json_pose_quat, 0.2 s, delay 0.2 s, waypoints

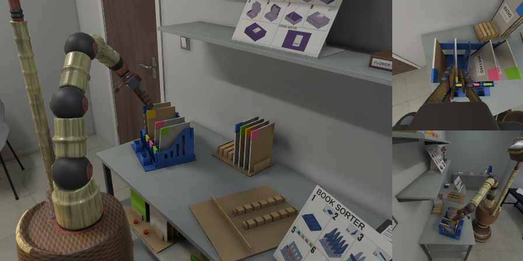R 491 534 262, 53 -9 -84, -5 -100 8, 13. Base. Camera -27 -1064 917, 40 81 -44, 90 -44 -1
{"arm": {"position": [0.491, 0.534, 0.262], "rotation": [0.046, 0.959, -0.012, 0.279], "gripper": 0.013}, "base": [0.000, 0.000, 0.000]}

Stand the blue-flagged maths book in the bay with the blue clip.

{"arm": {"position": [0.567, 0.440, 0.302], "rotation": [0.009, 0.958, 0.052, 0.282], "gripper": 0.017}}
